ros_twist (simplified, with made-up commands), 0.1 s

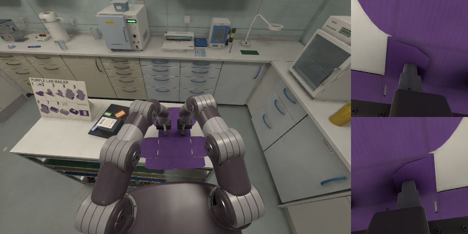R 526 -102 23, 1 -3 -100, -5 -100 3, 0. L 531 38 22, 1 3 -100, -5 -100 -3, 0. Base. Camera 19 -5 816, 63 -4 -77, -7 -100 0

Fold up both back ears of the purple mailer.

right_twist: {linear: {x: 0.004, y: -0.045, z: 0.131}, angular: {x: 0.00, y: 0.00, z: 0.00}}
right_gripper: {position: 0.000}
left_twist: {linear: {x: 0.006, y: 0.039, z: 0.129}, angular: {x: 0.00, y: 0.00, z: 0.00}}
left_gripper: {position: 0.000}
cmd_vel: {linear: {x: 0.000, y: 0.000}, angular: {z: 0.00}}
